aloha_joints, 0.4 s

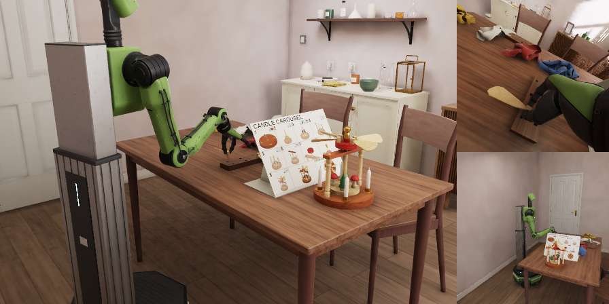R joints 9 0 109 -82 18, 524 -146 74, 0 18 -98, 97 -24 -4, 56, tips 25 35 124, 22 58 125, 4 153 102, -18 144 98. Torso joints 698. Base. Camera -974 -1356 672, 74 60 -30, 62 -78 -2
[0.164, 0.002, 1.895, -1.437, 0.309, 0.58, 0.025, 0.035, 0.124, 0.022, 0.058, 0.125, 0.004, 0.153, 0.102, -0.018, 0.144, 0.098, 0.698, 0.000, 0.000, 0.000]

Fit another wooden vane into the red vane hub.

[0.278, 0.076, 1.949, -1.617, 0.397, 0.43, 0.025, 0.044, 0.122, 0.021, 0.049, 0.122, 0.004, 0.154, 0.101, -0.018, 0.145, 0.098, 0.698, 0.000, 0.000, 0.000]
